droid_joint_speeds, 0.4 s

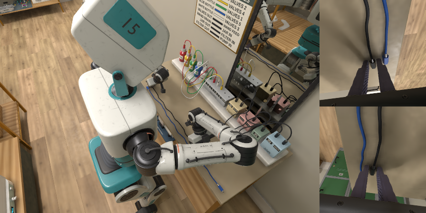R joints 91 26 -120 111 78 -98 -2, 367 -246 17, 1 -58 -82, 100 1 0, 20. L joints 85 54 -114 119 62 -101 -18, 358 378 17, -1 58 -82, -100 -2 0, 20. Torso joints 331. Base. Camera -33 -473 942, 29 55 -78, 88 -48 -1

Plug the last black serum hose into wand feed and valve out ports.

[0.00, 0.00, 0.00, 0.00, 0.00, 0.00, 0.00, 1.00, 0.00, 0.00, 0.00, 0.00, 0.00, 0.00, 0.00, 1.00, 0.000, 0.000, 0.000, 0.000]
